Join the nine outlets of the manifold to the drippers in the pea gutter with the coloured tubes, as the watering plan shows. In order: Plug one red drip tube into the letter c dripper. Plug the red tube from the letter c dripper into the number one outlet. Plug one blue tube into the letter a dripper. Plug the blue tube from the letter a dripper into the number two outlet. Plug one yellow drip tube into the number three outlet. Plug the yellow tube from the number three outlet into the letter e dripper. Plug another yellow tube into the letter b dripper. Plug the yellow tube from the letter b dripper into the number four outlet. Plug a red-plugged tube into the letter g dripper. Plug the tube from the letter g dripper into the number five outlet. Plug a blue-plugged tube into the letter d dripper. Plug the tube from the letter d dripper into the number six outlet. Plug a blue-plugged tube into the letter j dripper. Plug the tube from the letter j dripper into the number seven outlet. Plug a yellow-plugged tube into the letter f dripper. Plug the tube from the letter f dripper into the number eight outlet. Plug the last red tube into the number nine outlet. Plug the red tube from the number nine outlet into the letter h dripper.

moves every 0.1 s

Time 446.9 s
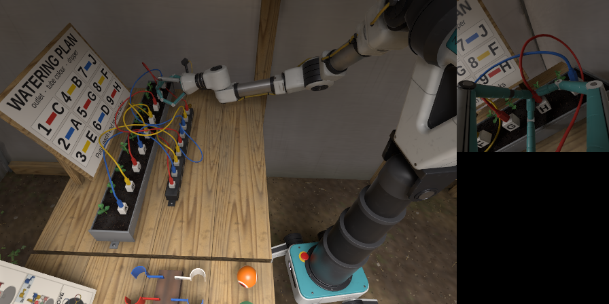C549 R422671480405529511531583547006t500493665i513506668m493499665e577632450

R499507499
hold
R499507500
R500507501
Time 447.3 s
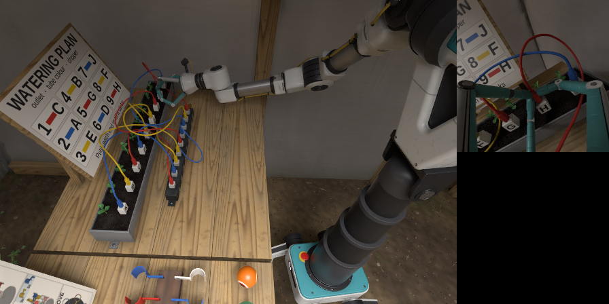C549 R422671480405529511531583547006t500493665i513506668m494499664e576632450

hold
R501507500
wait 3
R501502499
R501498499t500510495m509499495
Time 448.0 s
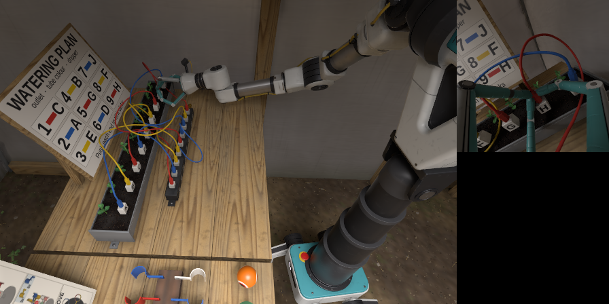C549 R422671480405530511531582547006t500493665i513506668m493499665e576632450

R501496499t500505497i489495493m505502497
R501495499t500495501i497500498m496507501
R501494499t500488503i504503500m491510503
R501493499t500487503i505503500m490510503
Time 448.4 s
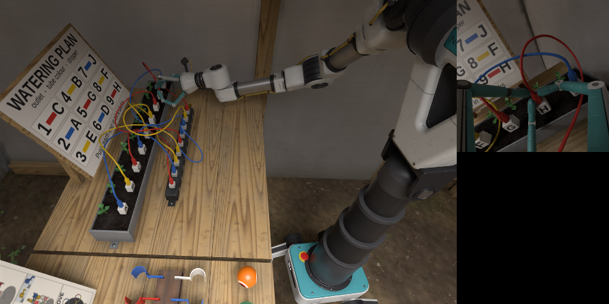C549 R422670480405530511531582547018t500484667i514509667m487506666e577631451

Rt500491502i505503500m491508503
Rt500498500i502501500m494505501
Rm496504501
Rm498502500
Rm500501500
hold
Rm501500500
R502500499m502499500
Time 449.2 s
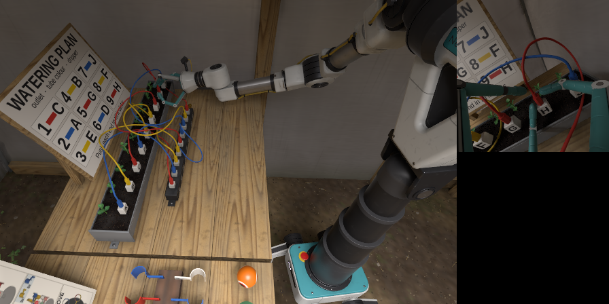C549 R422669480405529511531583547030t500480668i518510668m480512668e577631452

R502501500t500503500i498498500
Rt500505500i496497500m504497500
R502500500t500505500i496497500m505497500
Rt500505500i495498500
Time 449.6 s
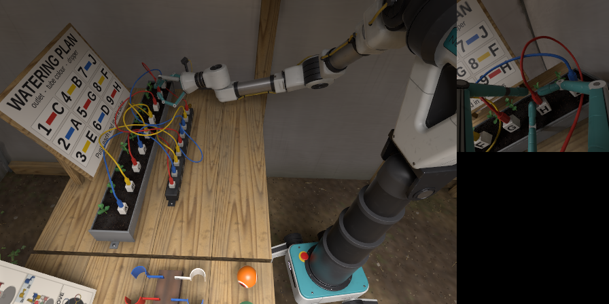C549 R422670480405529511531583547021t500485668i514508668m484508668e577632451

Rt500505500i495498500m505498500
Rt500505500i499500500m505498500
Rt500505500m506498499
Rt500501499i497499498m503500498
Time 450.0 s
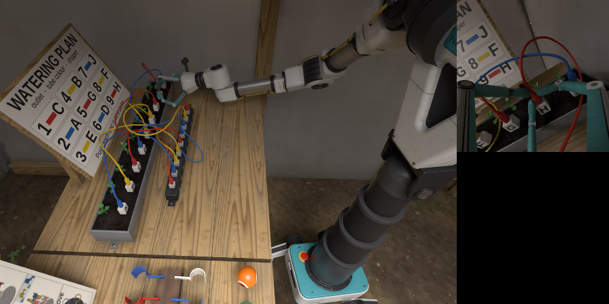C549 R422670480405529511531583547013t500489668i513507668m487506668e577632451

Rt500503498i493496497m505499497
hold
hold
hold
R501499499t500505497i491495496m507498497
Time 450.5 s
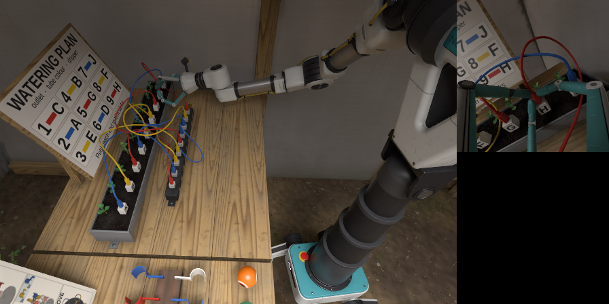C549 R422670480405529511531583547011t500491667i512507668m489505667e577632451

R501500499t500508495i488493493m510496494
R501502499t500508495i487493493m511496494
R502504499t500508495
R502506499t500509495i485492492m510498494
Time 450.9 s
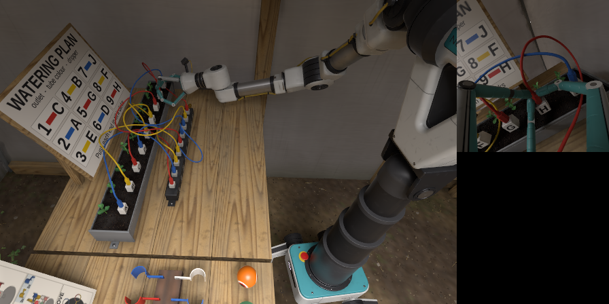C549 R422671480405529511531583547007t500492666i512506667m491501665e577632450

R502508500i484492492m511498494
R503509500m511498494
R503510500
R503510499t500510494
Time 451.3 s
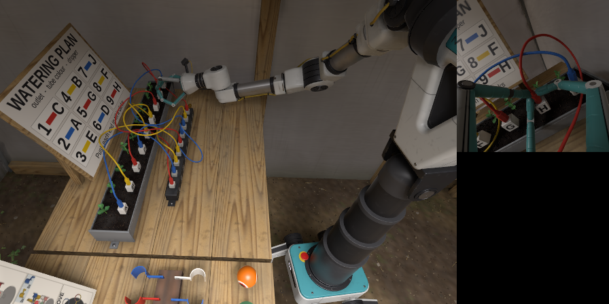C549 R422671480405529511531583547007t500491666i513505667m492499665e576633449

R502509499
R500509499
hold
R500509500
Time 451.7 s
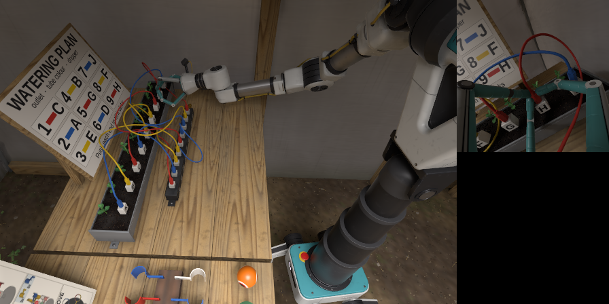C549 R422671480405529511531583547007t500491666i513504667m493499665e576633449

R501509501
hold
R502509500
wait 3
R501503500
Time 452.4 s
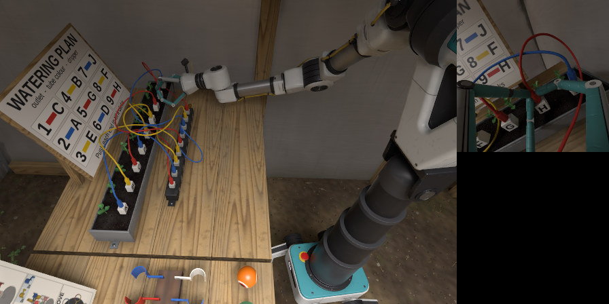C549 R422671480405529511531583547007t500491666i513504667m493499665e576633449

R501498499m509499495
R501496499t500506496i488496494m505502497
R501496499t500496500i497501498m497507501
R501495499t500489501i504504500m491510502
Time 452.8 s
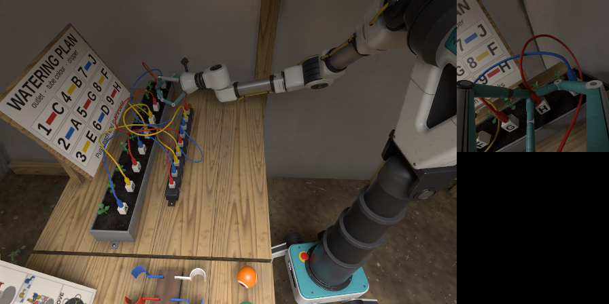C549 R422671481405530511531582547010t500489665i513506667m490501665e577631451

R501493499t500488502i505505500m490511503
Rt500492502i505505501m492509502
Rt500498501i502502501m495507502
hold
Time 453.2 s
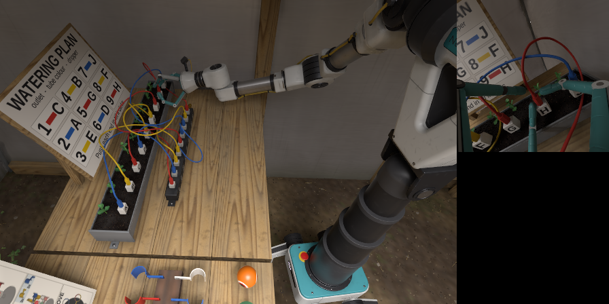C549 R422670480405529511531583547029t500479668i518511668m481511668e577631452

Rt500501500i500499500
R502498499
hold
Rm500502501
R504498499
R507497499m501501501
R512494498m501501500
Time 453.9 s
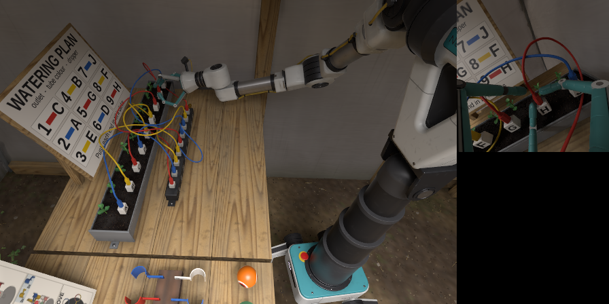C549 R422670480405529511531583547029t500480668i518510668m481511669e578631452

R516490498
R518484498m501501499
R517477498m501500499
R513467498m501499500
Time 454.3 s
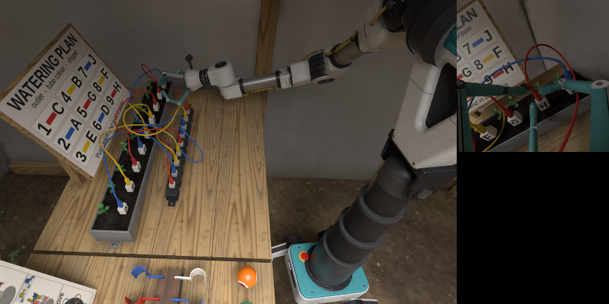C549 R427666480405529511531583547028t500480668i518510668m483512668e584629456

R511458497t500497500i502502500m498500500
R521456491500500499500t500491500i507504500m492503500
R536459483500500498500t500489503i509506503m490504503e532453543
R548465472500500496500e539450540
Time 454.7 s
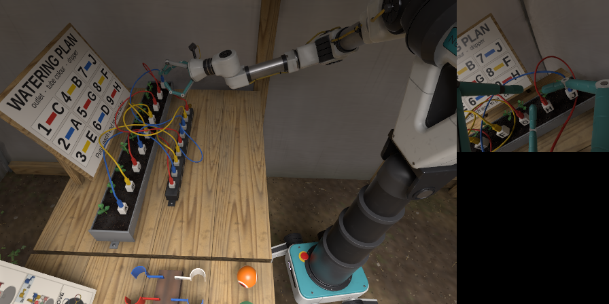C549 R433654479405530511532582547043t500472668i524514668m476514668e591616469

R553471461499499495500t500497502m497502502e537451534
R549483449499499493500i501500500e525455528
R543496439499500491500e512463521
R538505432499500490500e500473514
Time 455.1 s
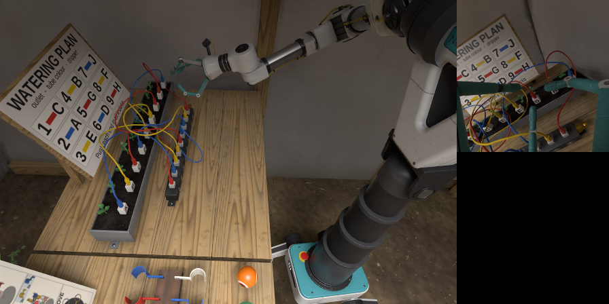C549 R448648465407536510537581546050t500469670i527516670m473516671e600601479

R536509430499500489500e493482509
R535511430499500489500e490492504
R534511432499500489500e488501500
R531510437499500490500
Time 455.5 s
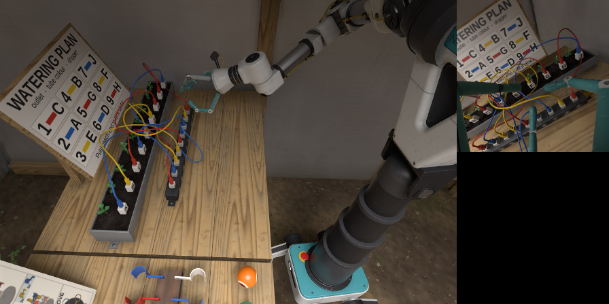C549 R459652443412547510546576545050t500469670i527515670m473516671e597598481

R528509444499500491500
R524507453499500492500
R519506462499499494500
R513503475
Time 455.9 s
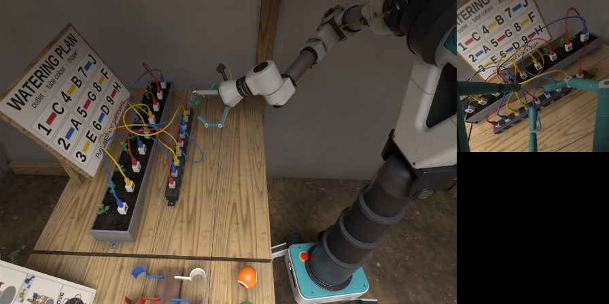C549 R467656427417554510553573544050t500469670i527515670m473516671e594603478

R507501486
R503500494500500499500
hold
hold
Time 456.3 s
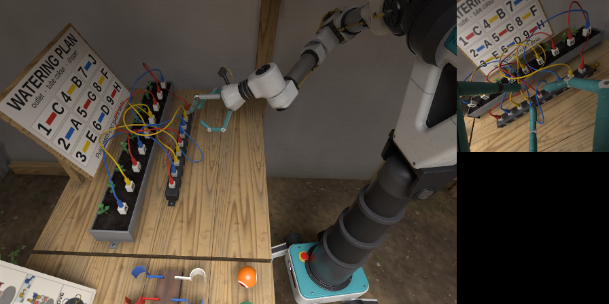C549 R469657424418556509554572544050t500469670i527515670m473516671e594605477

hold
hold
hold
hold
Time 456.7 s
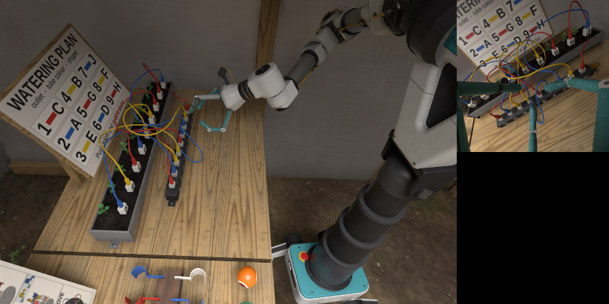C549 R469657424418556509554572544050t500469670i527515670m473516671e593605477

R500499499
hold
hold
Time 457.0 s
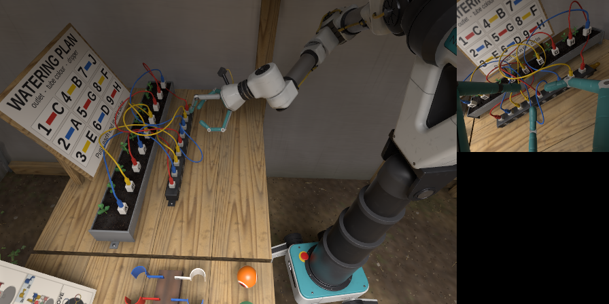C549 R468657424418556509554572544050t500469670i527515670m473516671e593605477

hold
hold
hold
hold
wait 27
done
